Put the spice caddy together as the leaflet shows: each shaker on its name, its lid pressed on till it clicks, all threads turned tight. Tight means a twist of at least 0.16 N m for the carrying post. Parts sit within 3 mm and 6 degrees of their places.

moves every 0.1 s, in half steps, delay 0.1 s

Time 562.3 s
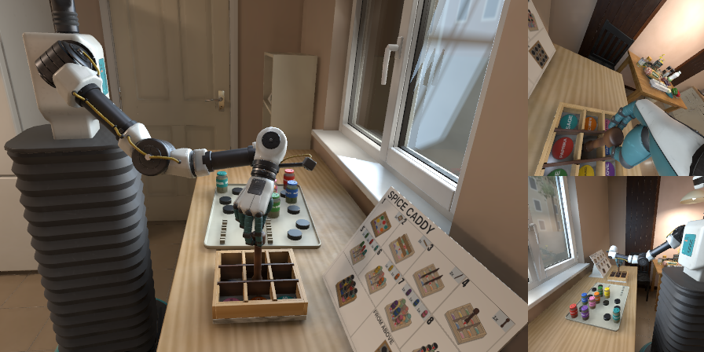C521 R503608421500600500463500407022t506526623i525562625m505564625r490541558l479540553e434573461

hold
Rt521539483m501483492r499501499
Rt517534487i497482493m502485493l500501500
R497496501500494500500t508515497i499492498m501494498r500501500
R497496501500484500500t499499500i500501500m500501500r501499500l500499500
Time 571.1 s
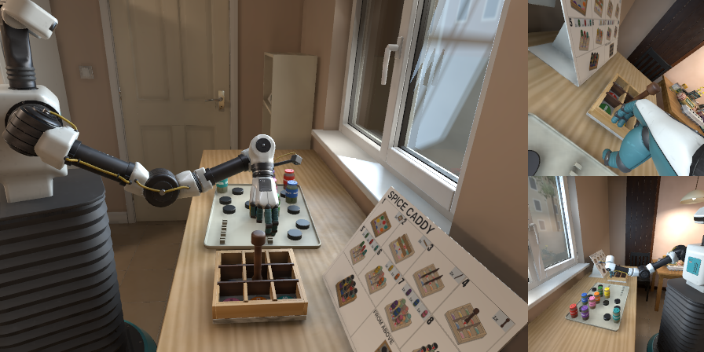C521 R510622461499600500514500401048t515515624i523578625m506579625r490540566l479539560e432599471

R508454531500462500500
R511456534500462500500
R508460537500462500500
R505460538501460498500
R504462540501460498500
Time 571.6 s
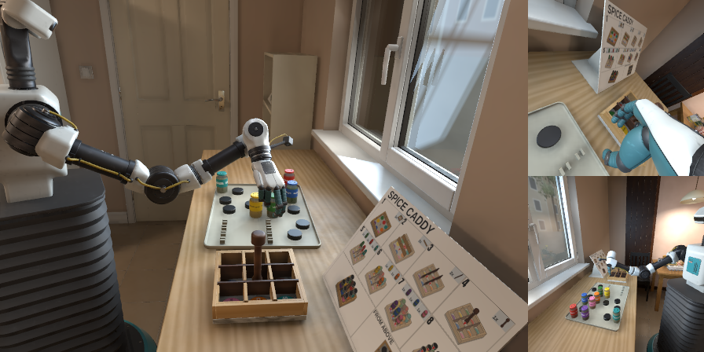C521 R513611470499600500546501411048t515515624i523578625m506579625r490540566l479539560e431598474

R502466539500462500500
R502468541500462500500
R502470541500462500500
R500470540501462498500
R498472540501462498500
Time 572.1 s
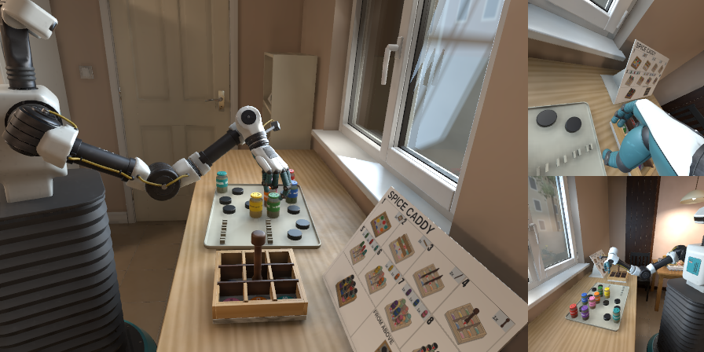C521 R514603480499600500574500433048t515515624i523578625m506579625r490540566l479539560e430597479

R495474541500460500500
R497474544500460500500
R495476543500462500500
R495476543501462498500
R493476542501462498500
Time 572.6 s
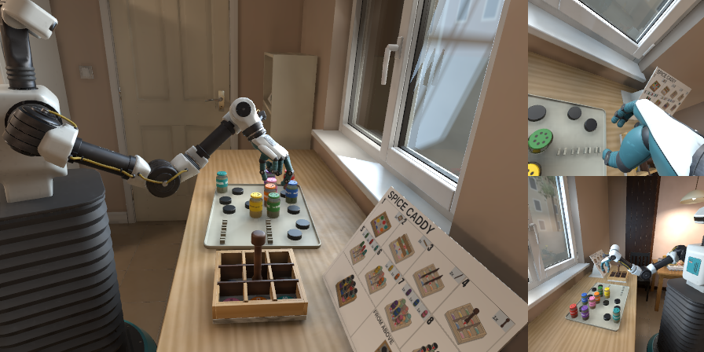C521 R514598491500600499593500462048t515515624i523578625m506579625r490540566l479539560e429596482

R492476544502460501500
R490478545502460501500
R490480545500462500500
R488482544500462500500
R487482546500460500500
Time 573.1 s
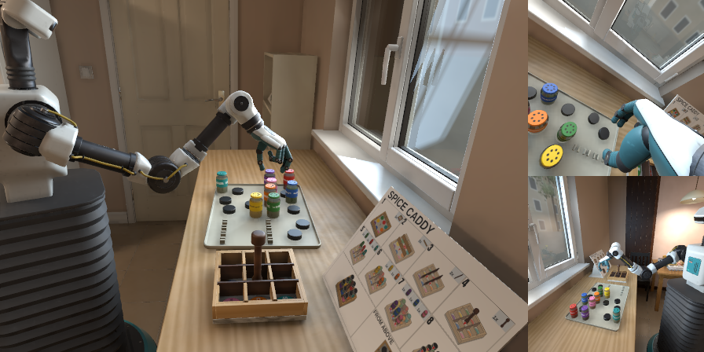C521 R512593502500600499600500497048t515515624i523578625m506579625r490540566l479539560e429595485

R485482546500460500500
R485482546501462498500
R482484547503462499500
R482486547502462501500
R481486546500462500500
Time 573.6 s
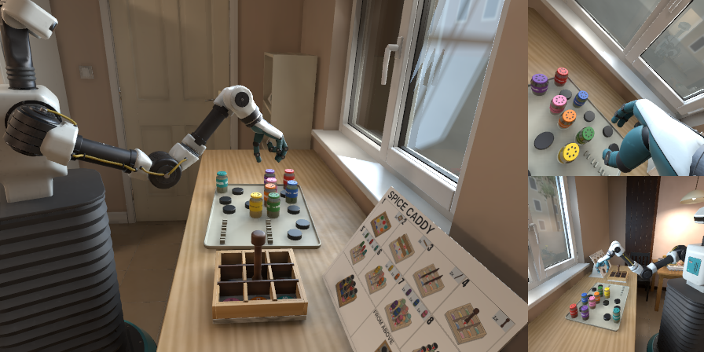C521 R509589514500600500595500532048t515515624i523578625m506579625r490540566l479539560e429592488

R480488548500462500500
R477490549500462500500
R477490551500460500500
R475490550502460501500
R473494550502462501500
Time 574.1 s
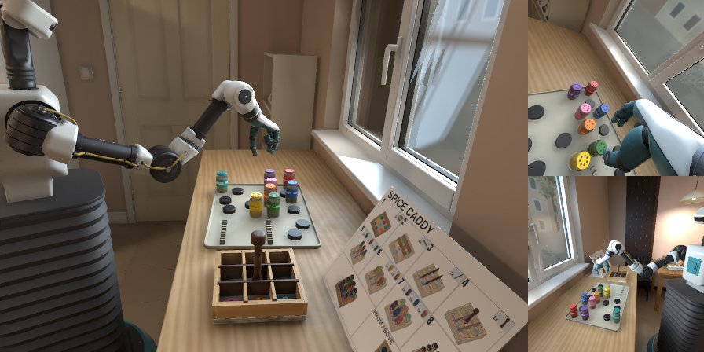C521 R504587527500600499578500563048t515515624i523578625m506579625r490540566l479539560e428589492

R470496551500462500500
R470498553500462500500
R467500554500462500500
R465502553502462501500
R463506554502460501500
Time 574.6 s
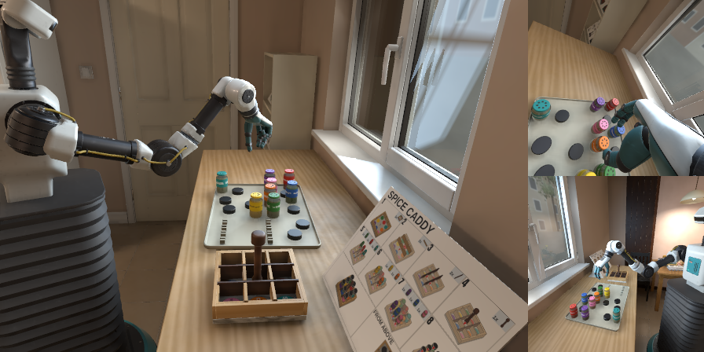C521 R496588542500600500549500587048t515515624i523578625m506579625r490540566l479539560e427585497

R459508553500460500500
R456514554500462500500
R454516555501462498500
R450524554500462500500
R447530551500462500500
